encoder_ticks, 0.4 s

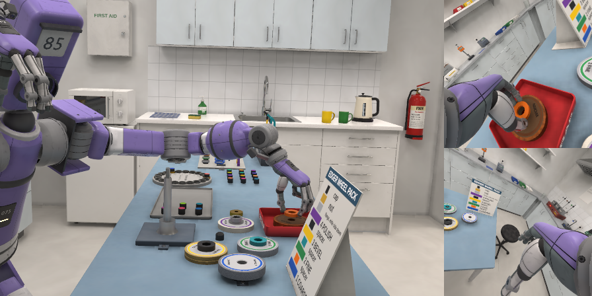R joints 38 132 45 114 -56 80 -132, 370 -198 364, 0 0 -100, 100 0 0, 96, tips 15 -12 123, 21 106 124, 4 106 125, -13 107 122. L joints 102 64 -55 69 75 -65 1, 622 473 51, 0 0 -100, -100 0 0, 37, tips 15 -20 125, 24 -72 125, 6 -72 125, -10 -41 61. Torso joints 347. Base. Camera 1038 -720 427, -47 87 -17, 88 48 3
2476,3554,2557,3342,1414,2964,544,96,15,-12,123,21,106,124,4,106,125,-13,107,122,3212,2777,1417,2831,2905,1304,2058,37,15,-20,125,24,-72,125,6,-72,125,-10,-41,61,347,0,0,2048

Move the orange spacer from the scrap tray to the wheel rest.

2476,3554,2557,3342,1414,2964,544,96,15,-12,123,21,106,124,4,106,125,-13,107,122,3218,2776,1419,2833,2905,1296,2057,22,16,-24,125,24,-71,125,6,-70,125,-10,-41,62,347,0,0,2048
